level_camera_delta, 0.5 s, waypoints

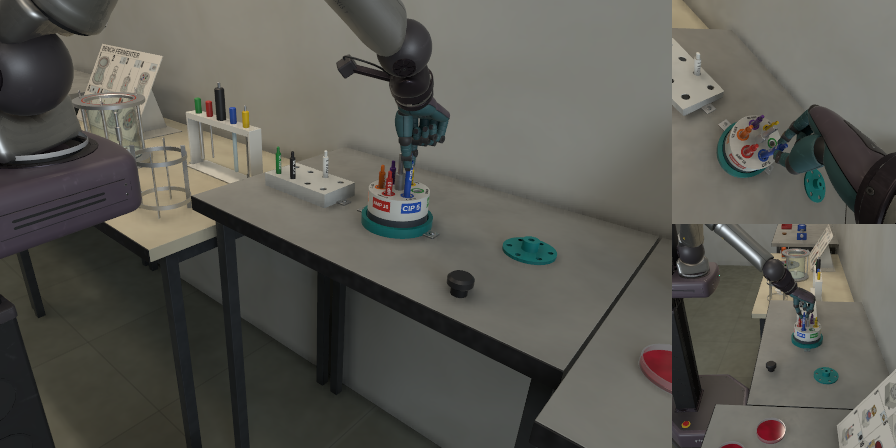R 138 285 854, 3 100 5, 45 -5 89, 2, tips 15 34 124, 16 56 126, 6 45 64, -10 41 58, -22 41 52. Base. Camera 422, 1 43 90, 100 -2 0

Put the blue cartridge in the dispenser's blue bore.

R500535500500500500498t501508498i501492498m500500500r500500500l501500500 B500500500
